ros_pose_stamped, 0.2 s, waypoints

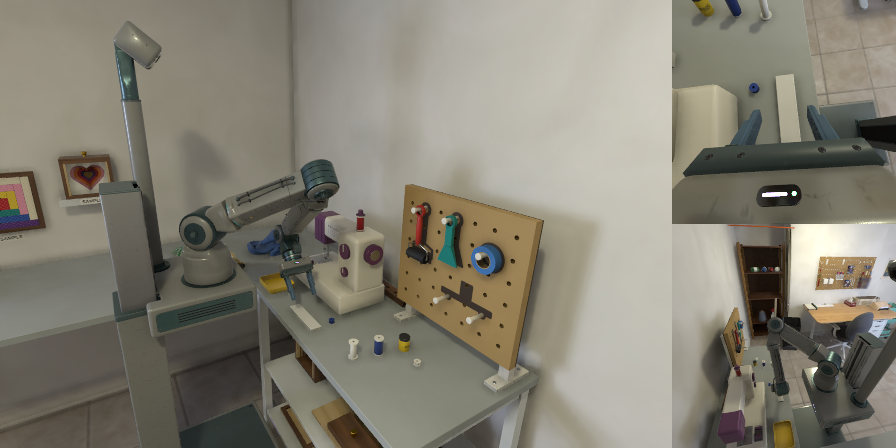R 349 -79 88, 0 -60 -80, -100 3 -2, 66. Base. Camera -166 -1123 722, 50 81 -31, 85 -52 1
pose: {position: {x: 0.3489, y: -0.0794, z: 0.0879}, orientation: {x: 0.658, y: -0.683, z: 0.229, w: 0.219}}
gripper: {position: 0.0658}
base: {forward: 0.0000, left: 0.0000, turn_left: 0.000}

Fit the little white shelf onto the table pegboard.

pose: {position: {x: 0.3427, y: -0.0772, z: 0.0747}, orientation: {x: 0.666, y: -0.672, z: 0.224, w: 0.233}}
base: {forward: 0.0001, left: 0.0000, turn_left: 0.000}
